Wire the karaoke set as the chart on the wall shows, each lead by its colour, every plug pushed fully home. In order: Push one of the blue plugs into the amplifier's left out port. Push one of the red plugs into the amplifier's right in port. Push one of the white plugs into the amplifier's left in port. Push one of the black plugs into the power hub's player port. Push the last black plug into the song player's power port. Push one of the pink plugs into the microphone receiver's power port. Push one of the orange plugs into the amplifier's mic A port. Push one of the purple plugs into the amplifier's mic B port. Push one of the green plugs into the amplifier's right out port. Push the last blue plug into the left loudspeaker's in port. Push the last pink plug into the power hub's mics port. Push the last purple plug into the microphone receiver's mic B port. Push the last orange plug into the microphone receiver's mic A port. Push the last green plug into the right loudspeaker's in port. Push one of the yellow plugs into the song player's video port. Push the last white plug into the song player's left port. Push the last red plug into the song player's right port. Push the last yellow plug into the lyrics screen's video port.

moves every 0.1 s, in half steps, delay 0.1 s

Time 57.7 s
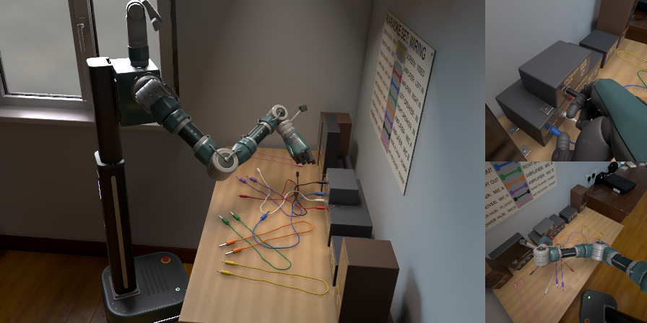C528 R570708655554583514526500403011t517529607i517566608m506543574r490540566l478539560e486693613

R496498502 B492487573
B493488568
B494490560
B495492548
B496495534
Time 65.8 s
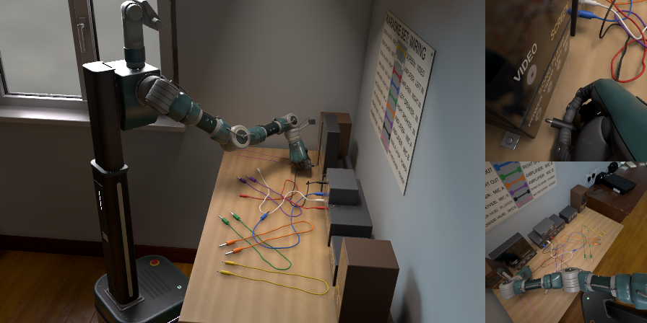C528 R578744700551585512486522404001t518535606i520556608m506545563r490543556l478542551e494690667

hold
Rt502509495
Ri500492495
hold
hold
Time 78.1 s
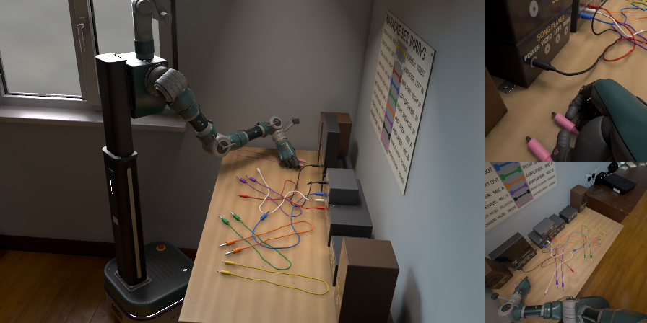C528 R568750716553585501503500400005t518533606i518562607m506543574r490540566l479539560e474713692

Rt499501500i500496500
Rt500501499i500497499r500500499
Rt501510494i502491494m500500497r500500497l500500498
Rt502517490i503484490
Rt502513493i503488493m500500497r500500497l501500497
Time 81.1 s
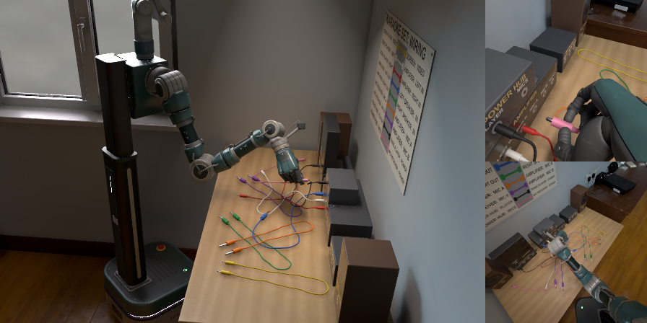C528 R558716611551586499497501400001t518536606i518557608m506545562r490543555l478542550e463718647

R498520380t503516490i504484489e499484450
R499526381499502499500t503518489i504483488e502482450
R503530389499504499500t503520487i504481486e506478454
R505532402
R502522438
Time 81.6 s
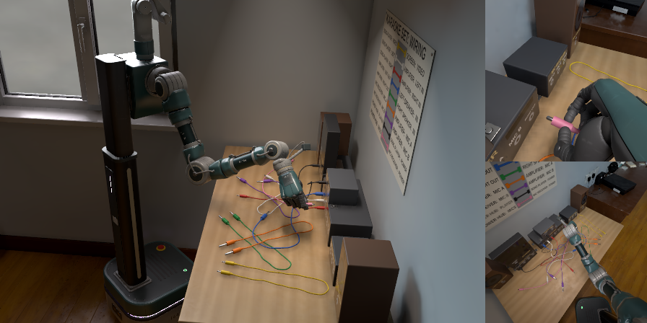C528 R559722580550586498495500400000t518536606i519557608m506545563r490543556l478542551e464713635

R500508476i504481486
Rt503519488i504482487
Rt502514492i503485490m500500499r500500499
Rt501510495i502489494r500501498l500500499
Rt501508496i502491495r500500499
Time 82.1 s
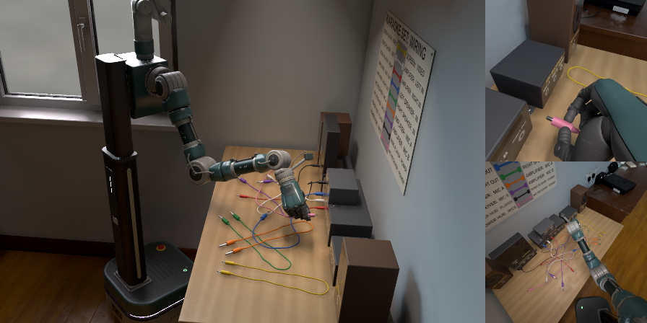C528 R559724575551586497494500400000t518536606i518557608m506545562r490543556l478542551e464713634

R499500501
R500502503i502491494m500500501l500500501
hold
hold
hold
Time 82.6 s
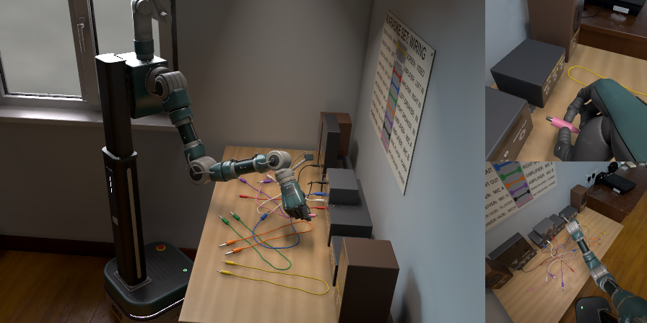C528 R560725575551586497494500400000t518536606i519557608m506545563r490543555l478542551e464713634

B498498500
B490491500
B479480500
B468470500
B462464500
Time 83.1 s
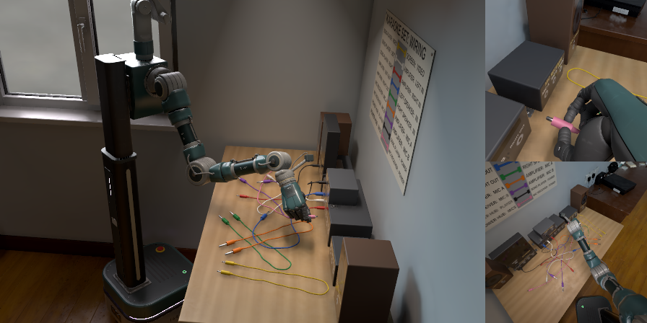C528 R559725568551586497494499400000t518536606i519557608m506545563r490543555l477543551e463713624

B461464500
B466469500
B476478500
R498494509500500500500 B489489500
hold
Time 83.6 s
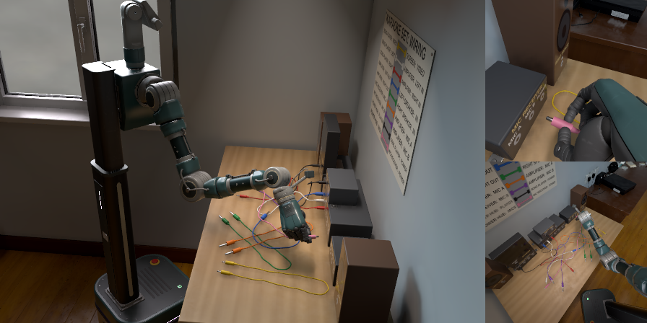C528 R556725543551586497494500400000t518536606i519557608m506545563r490543555l477543551e461713603

hold
hold
hold
hold
hold
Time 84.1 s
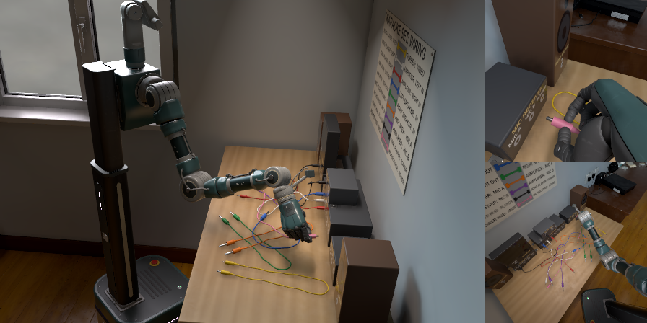C528 R556725545550586497494500400000t518536606i519557608m506545563r490543555l477543551e461713604

hold
hold
hold
R501516466
R508538432500502500500
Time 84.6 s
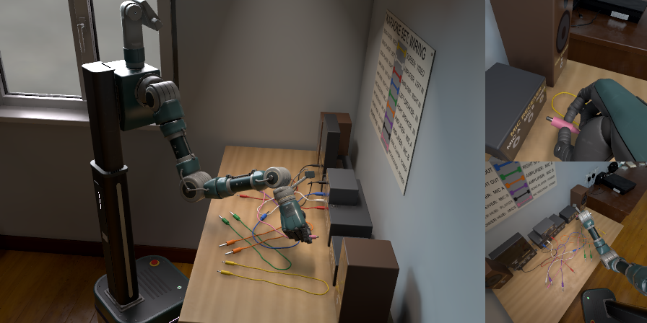C528 R557726543551586497494500400000t518536606i519557608m506545563r490543555l477543551e462712603

R520560418t501510495i502490493l501499500
R530570428499502501500t502512494i503488492
R530564452t502514493i503486491
R524548476t502516491i503484489
R511524494t502518489i504483487
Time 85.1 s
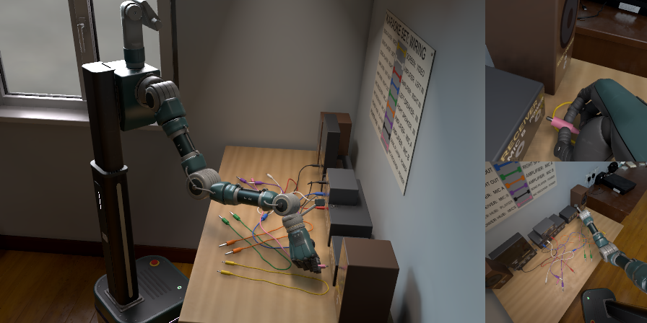C528 R564742527550587497493500400000t518536606i519557608m506545563r490543555l478542551e469705598

R503506500t503520488i504481486
Rt502518490i503482487
Rt502514493i503486491m500500499l500501500
Rt502509496i502490494r500501499l500501499
Rt502508496i502491494
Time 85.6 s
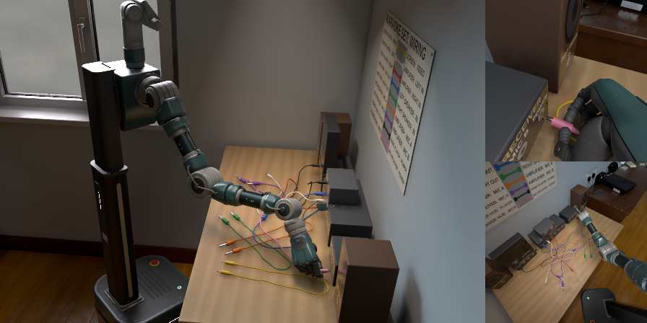C528 R564743527550587496493500400000t518536606i518557608m506545562r490543555l478542550e470704598

R499496501t501508496r499500500l501500500
Rr500500501
R499496501
hold
hold
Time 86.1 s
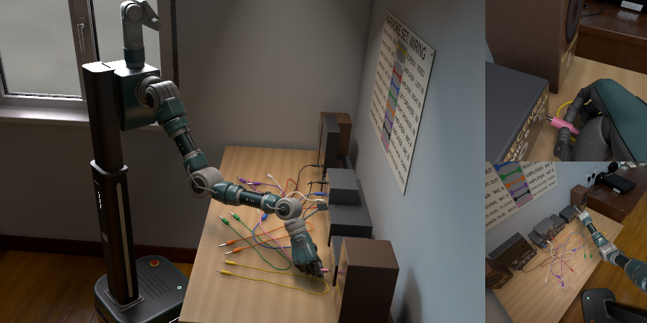C528 R564743527550587496493500400000t519536606i519557608m506545562r490544556l478542550e470704598

hold
hold
hold
R499498499502500504500
R501498499500500508500
R504498498
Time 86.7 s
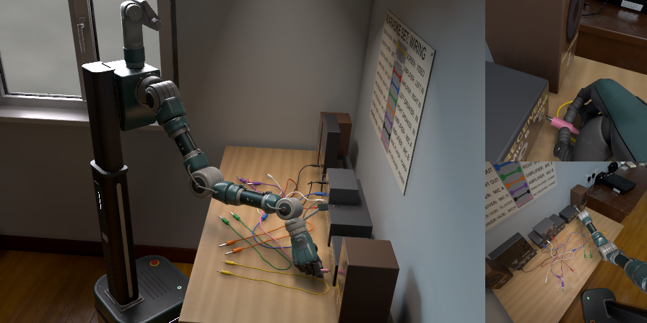C528 R565743526547588497493500400000t519536606i519557608m506545562r490544556l478542550e472703597

R506498500500500503500
R506496500
R506494500
R506494500
R506494500
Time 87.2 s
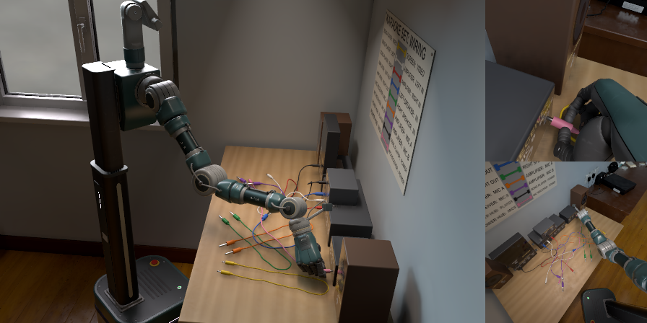C528 R566743526546589497493500400001t518536606i519557608m506545562r490544556l478542550e474701597

R503494500t502511495i502489493m500500501
Rt503513494i503487491
Rt503515492i504485490
Rt503517490i504484488
Rt503519489i504482487
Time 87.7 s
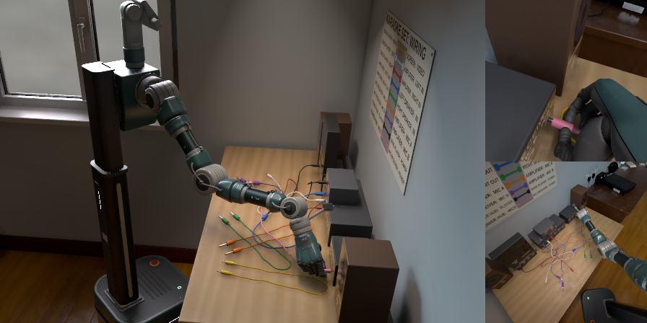C528 R567742526546589497493500400000t518536606i518557608m506545563r490544556l478542550e474701596

Rt504520488i505481486
R500492503500500497500
R502488504500500494500
R506490503500500494500
R510492501498500493500
R513490501498500490500
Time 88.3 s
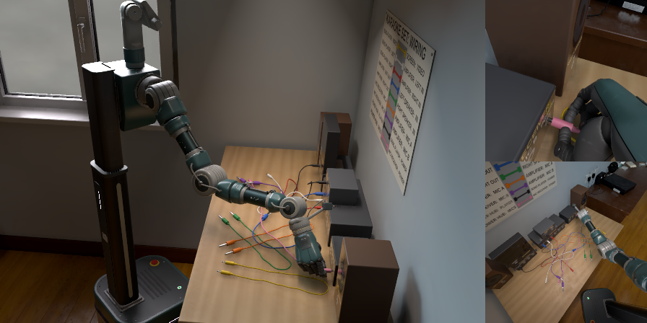C528 R567742526548588497492501400000t518536606i518557608m506545563r490544556l478542550e474701597

R517492502498500490500
R521490500498500490500
R521490500498500490500
hold
Rt504520487
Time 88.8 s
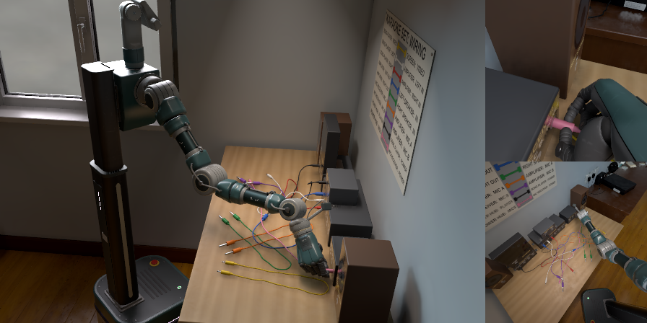C528 R569742526553584496492500400000t517536606i518557608m506545563r490544556l478542550e474701597

hold
hold
R503494500t503512493i503487492
R494498500t501502499i501497499
R494498500t500499500i500501500
R494496503t500498500i500502500
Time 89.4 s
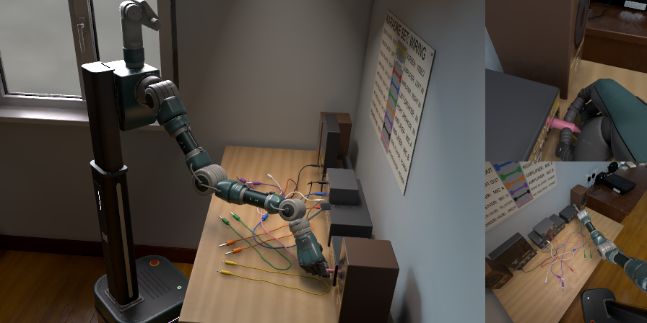C528 R569742526554584496492500400001t516536606i518557608m506545563r490544556l478542550e473702598

R490488505t500498501i500502500
R482474505500496500500t500497502i499502500
R468460509500478500500t500493500i499508499m500499503r500498502l500498502e455512478
R457454509500458500500t501494499i499507499m500498507r500499503l500499503
R452460511500446500500t501496499m500498507r500498506l501498506
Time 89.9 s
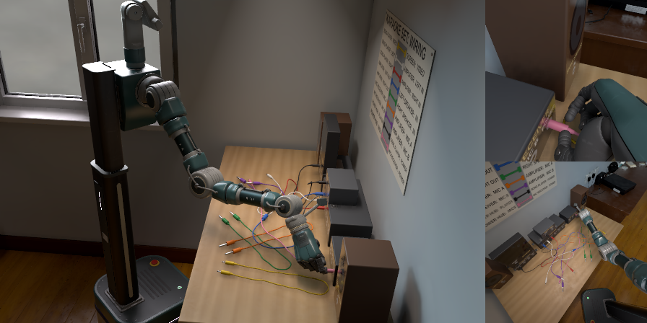C528 R565736527554584501502500400010t516530607i518564608m506545564r490543557l478541552e464705594

R455466514500442500500m500499507r500499503l500499503
R458474516500442500500m500500505r500497504l501498503
R460476515500444500500r500498504l501499503
R460480515500444500500l501499503
R461484516500444500500
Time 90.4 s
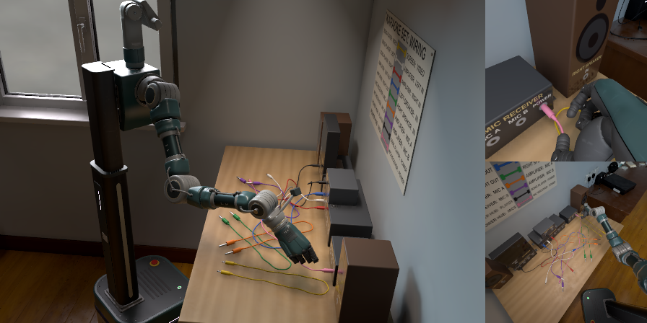C528 R553729531546584527550500413013t517527606i517567608m506543574r490539564l479539558e448703583

R461486516500442500500r500501501l500500501
R461488519500442500500r500501501
R461490519500444500500
R463492520500444500500
R464492519499444499500
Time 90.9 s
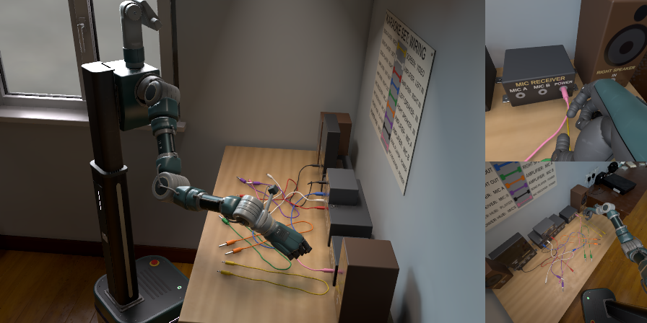C528 R542726536527585546586500449013t517527606i517567608m506543574r490540566l479539559e444696575

R464492519499444499500
R463496520499444501500
R464498522499444501500
R466500520500444500500
R466500520500444500500
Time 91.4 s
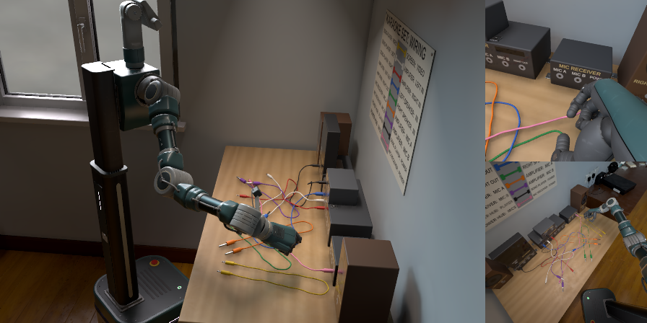C528 R532725541502585552600500497013t517527606i517567608m506543574r490540566l479539559e449688570

R466500523497444500500
R466502523497444500500
R466504523499444501500
R466504523499444501500
R466506523500446500500
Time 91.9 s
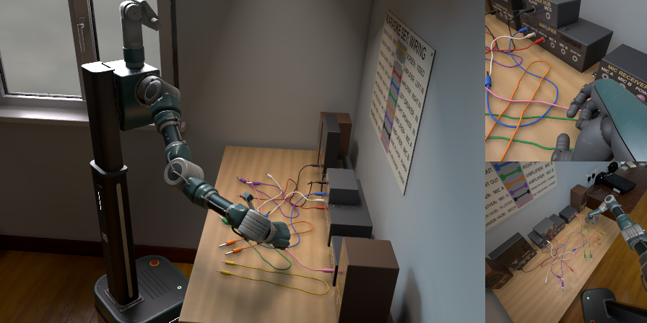C528 R522726545476585546589500546013t517527606i517567608m506543574r490540566l479539559e459678568

R466506523499446499500
R466506523499444499500
R466508526497444500500
R467510524499444501500
R467512524500444500500e520482502
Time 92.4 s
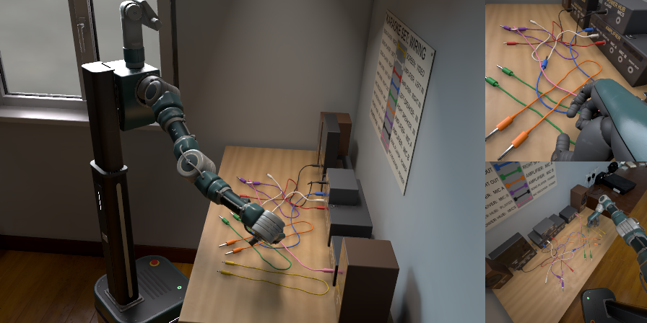C528 R513729549458586528555500583013t517527606i517567608m506543574r490540566l479539559e467675570

R469512523499446499500e505478491
R466516523499446499500e497484492
R467518524501446499500e500490497
R469520523500446500500e501496499
R471524520500446500500e504492498
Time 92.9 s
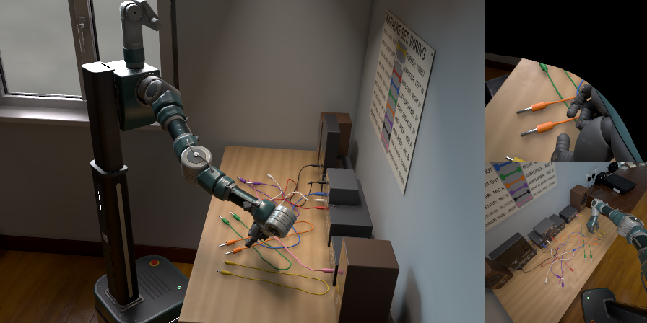C528 R505734553450586504508500600013t517527606i517567608m506543574r490540566l479539559e465671567

R475530518500448500500e507486501
R481534515500462500500e516490503
R488534511501478499500e516496509
R492522506
hold
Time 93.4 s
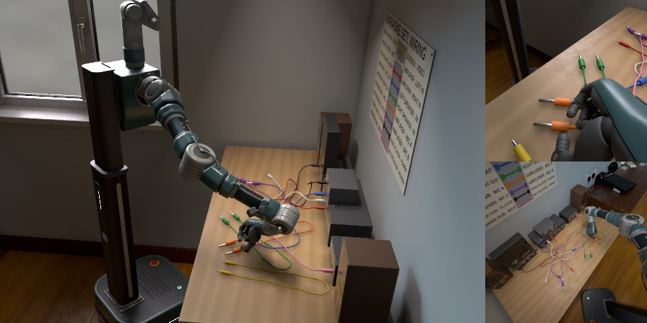C528 R501742555451586487474500597013t517527606i517567608m506543574r490540566l479539559e467669567

hold
hold
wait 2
R495498506
hold
hold
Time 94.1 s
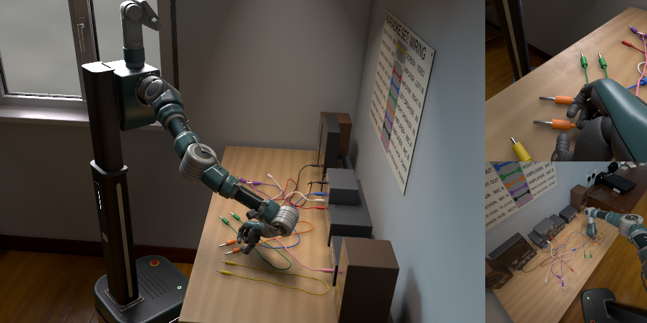C528 R501743556452587488474500597013t517527606i517567608m506543574r490540566l479539559e466669567

hold
R491510510500496500500
R485524519500492500500
R487530518
R493526510499496499500
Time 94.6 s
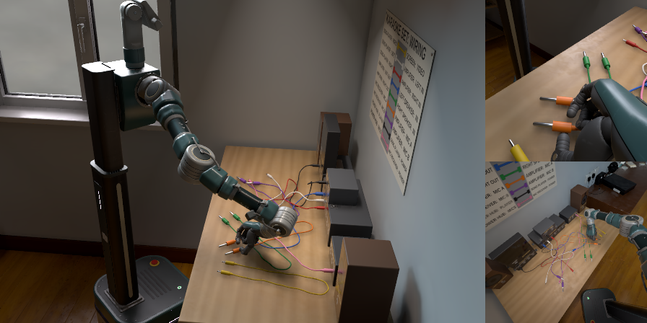C528 R499746558452587486471499596013t517527606i517567608m506543574r490540566l479539559e465671567

R499522504
R497518503500500500500
R497510503
Rm500500501l500500501
Rt500500501
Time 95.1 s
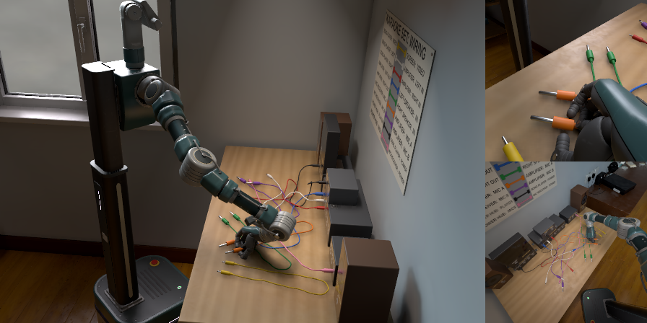C528 R499750558453587486470500595013t518527606i517567607m506543574r490540566l479539559e466674569

Rl500501501
hold
Rt500504501i501496501
R496500502
R496496502i500495500l499500500
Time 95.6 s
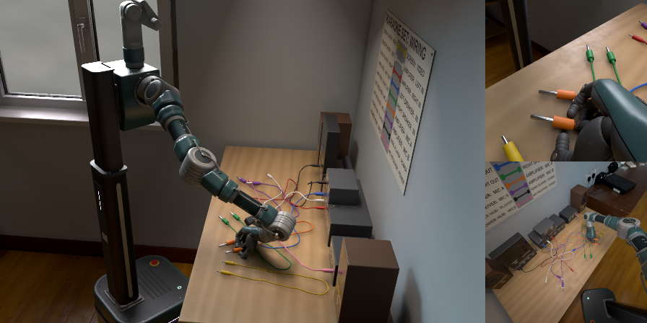C528 R499750558453587486470500595010t518529606i518565608m506543574r490540566l480539559e466673569

Rt499503500i500495500
Ri500495500
R494498503t500502500i500500499
Rt500500499i500497499
Rt501509495i502489494m500500498r500500498l500500499
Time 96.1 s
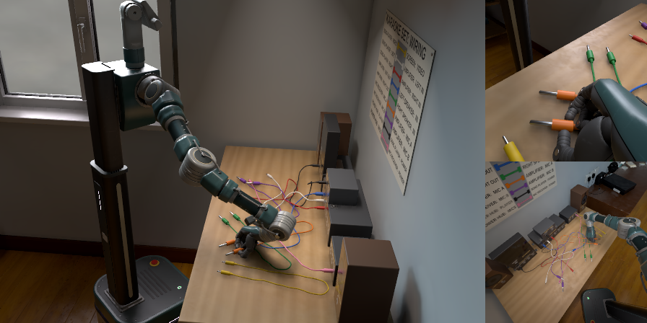C528 R499750558453587485470500595004t517533607i518561608m507543574r490540566l479539559e466673569

Rt502516490i504482490m500500497r500500497l500500497
Rt503520488i505480487m500500497l501500497
Rt502520488i504481488m500500497r500500497
Rt502520488m500500497r500500497l501501498
Rt501519489i504482489m500500497l500500498
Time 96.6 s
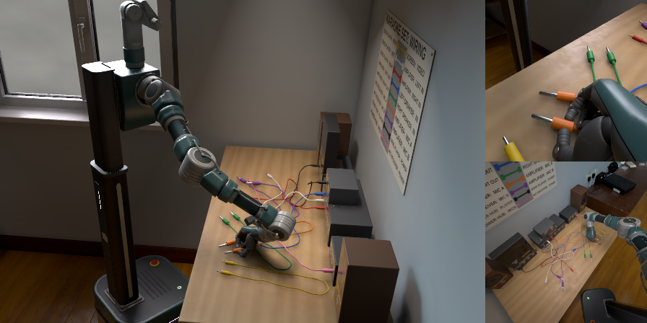C528 R499750558452587485470500595001t519534606i518558607m507543570r490540562l479539556e466673569

R497490503t501515492i503485492m500500497r500500497l500500498
R499480504t500510495i502489495m500500497l500500498
R503456508499514501500m500500497r500501497l500501498
R509430514497532500500m500500497l500501498
R512426519496546499500m500501498r499501498e467470473
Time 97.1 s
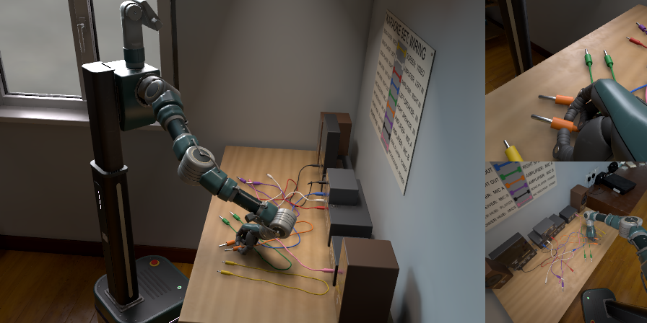C528 R500744559451586488477500597002t519534607i518558608m507543565r491541558l479540553e462669565

R514440521497554500500t501513493i503487493m500501498r499501499l500501499
R518456522497556500500t501515491i503485491m500501499
R521464524497558500500t501517490i504484490m500501499r500501499l500501499
R523468526496558502500t501519489i504482489r500501499
R523472526497558503500t501520487i504481487r500501499e460526499
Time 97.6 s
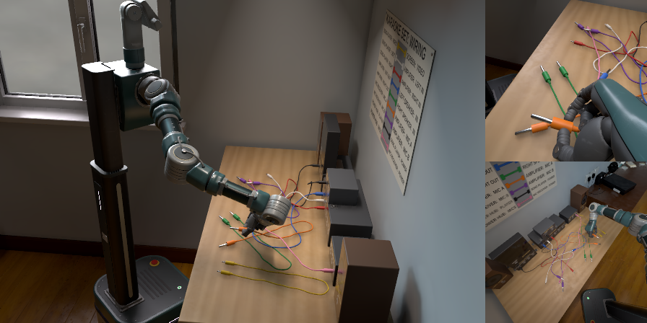C528 R505731565451587509525504597002t519534607i518557608m507545563r490542556l478542551e451668561

R524476524499556501500t501518489i504483489r500501499e459540506
R525480526499556501500t501513492i503487492m500500499r500501499l500500499e457544509
R527482527497558503500t500510495i502490495e460546512
R526486528497558503500e460546515
R527488530497558503500t500512494i502489494m500500501l500500501e461540516
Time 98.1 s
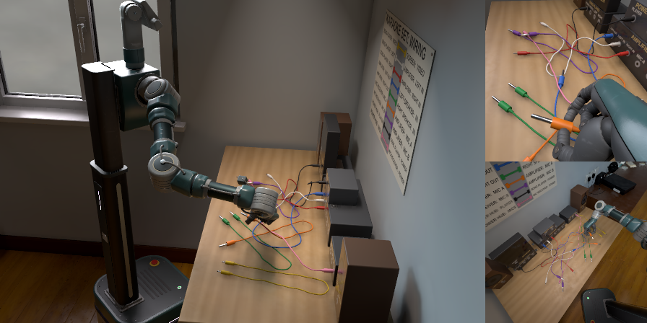C528 R512725572459586531570507571003t519534607i518557608m507545562r490543555l478542550e439679563

R528490528497558503500t500513493i502488493e466544520
R528492528497558503500t501514492i503487492r500500501e469544523
R528494528499556504500t501516490i503485490
R530494530500556503500t502518489i504483489
R531498531500558503500
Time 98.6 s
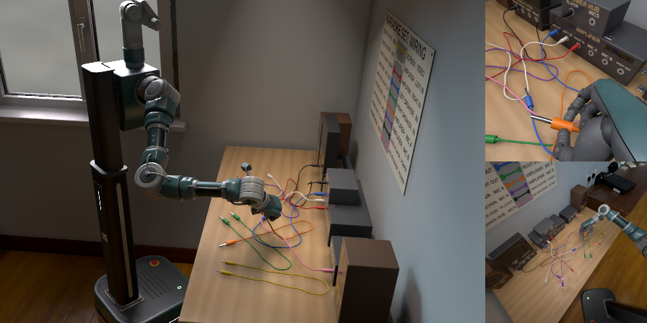C528 R521723579477586546595511527002t519534607i519557608m507545563r490543556l478542551e429688567

R531500531500558503500t501516491i503485491
R530500530499558504500t501515492i503486492
R530504530500558506500t500516491i503485491
R533504529502558504500t501515492i503486492
R534506531502556504500t501517490i503484490
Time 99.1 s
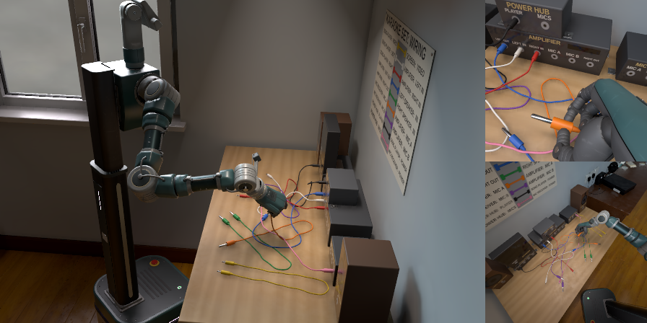C528 R530724587499586552596515476002t519534607i519557608m507545563r490543556l478542551e424692570

R534508531502556504500t502519488i504482488
R536510529503558503500t501521487i504480487
R536510529503558503500t502521486i504480486
R537512528503558503500
R538516529503558503500
